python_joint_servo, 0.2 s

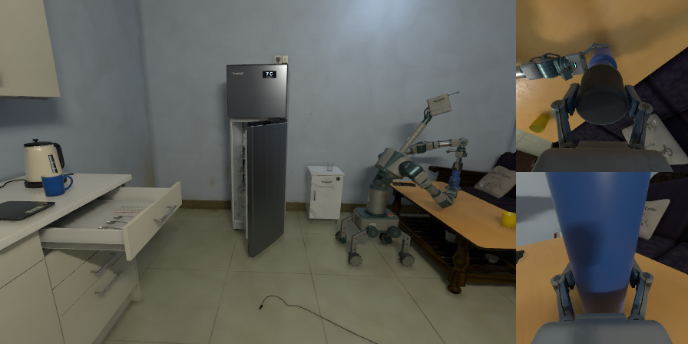R joints 78 9 -61 71 -137 1 0, 751 135 92, 64 77 -1, 77 -64 1, 72. L joints 140 9 -95 38 104 -103 159, 741 124 294, -1 -1 -100, 78 63 -2, 71. Torso joints 21. Base. Camera -1041 -2142 834, 0 97 -26, 100 0 0
right.servo_j([1.365, 0.160, -1.067, 1.241, -2.391, 0.026, -0.003])
right.gripper.move(0.072)
left.servo_j([2.437, 0.150, -1.659, 0.662, 1.807, -1.793, 2.773])
left.gripper.move(0.071)
torso.move(0.021)
base.move(0.000, 0.000, 0.000)

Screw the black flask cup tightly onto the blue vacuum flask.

right.servo_j([1.364, 0.162, -1.065, 1.244, -2.391, 0.029, -0.002])
right.gripper.move(0.063)
left.servo_j([2.428, 0.161, -1.658, 0.690, 1.801, -1.777, 2.787])
left.gripper.move(0.062)
